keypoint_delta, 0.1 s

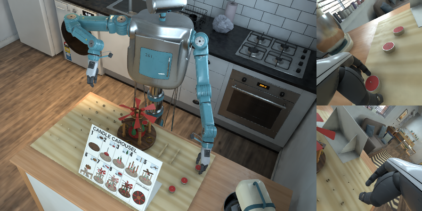R -293 1062 1220, 0 100 1, -24 1 -97, 10, tips 15 29 125, 15 65 125, 7 44 74. L 335 1339 862, -17 99 -2, -12 0 99, 34, tips 15 -13 124, 15 -81 125, 7 -43 74. Base. Camera 2264, 5 70 71, 100 -8 0

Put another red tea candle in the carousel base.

Rt500500500i500500500m500500500 L500500500501499492499499508t500494500i500505500m500500500 B500500500
